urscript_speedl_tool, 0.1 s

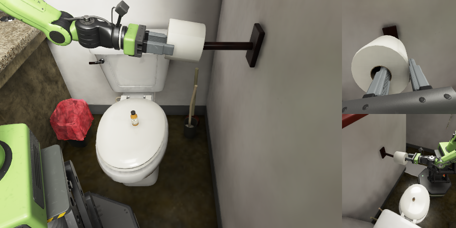R -6 307 572, 99 17 -2, -2 0 -100, 40. Camera 1276, 0 72 70, 100 1 0

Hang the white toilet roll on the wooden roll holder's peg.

speedl(in_tool([-0.013, 0.004, 0.059, 0.08, 0.25, -0.01]), a=5)
rq_move(150)
